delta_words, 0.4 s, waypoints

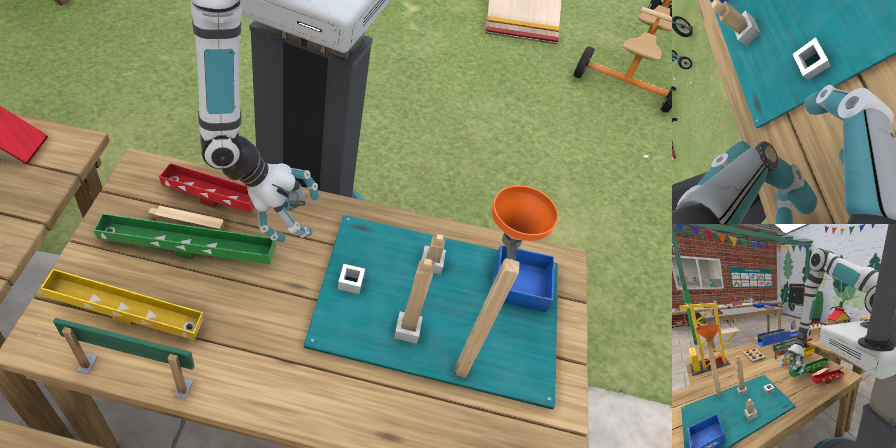R 1 1038 855, 63 78 2, -77 62 18, 97, tips 0 28 99, 43 -14 146, 42 57 147, -42 58 147, -43 -14 147. Base. Camera 1193, 5 78 62, 100 -6 0

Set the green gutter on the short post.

R left 144 down 10 near 2 tipnear 1 cw 1 tipleft 17 open 1t500500500i500500500m500499500r500500500l500500500 B500500500
